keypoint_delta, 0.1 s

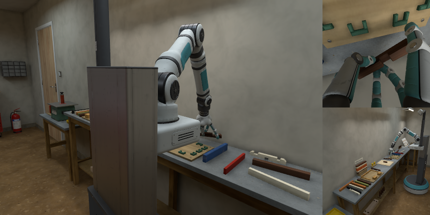R 281 412 1242, 11 93 35, 28 -37 89, 13, tips 0 -16 146, 92 -30 144, 7 12 145, -7 12 145, -92 -30 144. Base. Camera 484, 0 19 98, 100 -1 0

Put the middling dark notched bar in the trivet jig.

R496492489489498508475508487t500525483i499500500m495481488r506481489l501500500 B500500500
